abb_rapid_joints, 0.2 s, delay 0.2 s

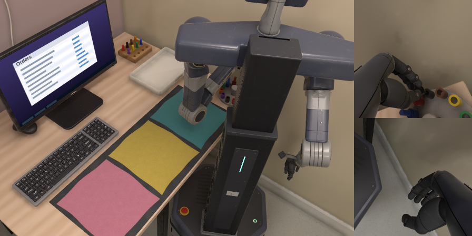R joints -5 -49 19 81 52 -21 -53, 62 -290 503, -30 1 -96, 96 0 -30, 30, tips 15 24 125, 21 69 125, 4 69 125, -12 70 122, -28 72 109. L joints -66 5 25 115 -15 -82 18, 381 -15 810, 4 -1 -100, -94 33 -4, 3, tips 15 -37 125, 24 -54 126, 7 -57 125, -10 -43 56, -22 -42 51. Torso joints 530. Base. Camera -862 182 1843, 66 6 -74, 13 -99 4
T_ROB_R: MoveAbsJ [-5.1,-49.0,18.8,80.7,52.3,-20.6,-52.6], vmax, fine, tool0;
T_ROB_R: g_MoveTo 29.8;
T_ROB_R: Set_thumb [15.2,24.3,124.6];
T_ROB_R: Set_index [20.8,69.0,125.5];
T_ROB_R: Set_middle [4.3,69.3,125.2];
T_ROB_R: Set_ring [-12.1,70.2,121.6];
T_ROB_R: Set_little [-27.5,72.1,109.4];
T_ROB_L: MoveAbsJ [-66.2,4.8,25.5,114.6,-15.4,-81.5,18.2], vmax, fine, tool0;
T_ROB_L: g_MoveTo 2.8;
T_ROB_L: Set_thumb [14.7,-37.4,124.7];
T_ROB_L: Set_index [24.2,-53.6,125.8];
T_ROB_L: Set_middle [6.7,-56.7,125.2];
T_ROB_L: Set_ring [-9.8,-43.1,55.7];
T_ROB_L: Set_little [-22.2,-41.7,50.6];
Set_torso [529.7];
Set_base [0.0,0.0,0.0];

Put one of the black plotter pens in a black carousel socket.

T_ROB_R: g_MoveTo 29.5;
T_ROB_R: Set_thumb [15.3,24.3,124.6];
T_ROB_R: Set_index [20.8,68.6,125.3];
T_ROB_R: Set_middle [4.3,69.5,125.7];
T_ROB_R: Set_ring [-12.2,70.8,121.6];
T_ROB_R: Set_little [-27.0,72.5,109.4];
T_ROB_L: MoveAbsJ [-65.9,3.8,25.5,113.2,-14.5,-79.7,18.9], vmax, fine, tool0;
T_ROB_L: g_MoveTo 0.0;
T_ROB_L: Set_thumb [16.1,-45.7,122.4];
T_ROB_L: Set_index [22.9,-49.2,124.3];
T_ROB_L: Set_middle [6.4,-51.9,122.8];
T_ROB_L: Set_ring [-9.9,-43.3,55.5];
T_ROB_L: Set_little [-21.9,-41.7,50.6];
Set_base [-0.1,0.0,0.0];
